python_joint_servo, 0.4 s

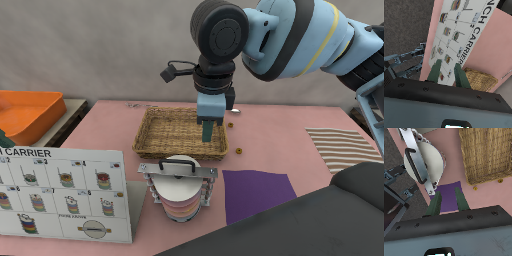R joints 124 38 -83 118 107 -98 15, 389 -137 1102, 0 0 -100, 92 -38 0, 33. L joints 148 54 -111 109 -67 92 -52, 440 279 1131, 0 0 -100, 97 -25 0, 32. Torso joints 453. Base. Head -18 46. Camera 162 -25 1369, 66 -22 -72, -31 -95 0
right.servo_j([2.172, 0.663, -1.452, 2.067, 1.864, -1.709, 0.258])
right.gripper.move(0.033)
left.servo_j([2.584, 0.938, -1.937, 1.905, -1.163, 1.614, -0.912])
left.gripper.move(0.032)
torso.move(0.453)
base.move(0.000, 0.000, 0.000)
head.move(-0.316, 0.800)

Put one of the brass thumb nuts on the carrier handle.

right.servo_j([2.105, 0.842, -1.467, 2.046, 1.783, -1.721, 0.049])
right.gripper.move(0.034)
left.servo_j([2.582, 0.937, -1.938, 1.905, -1.164, 1.613, -0.913])
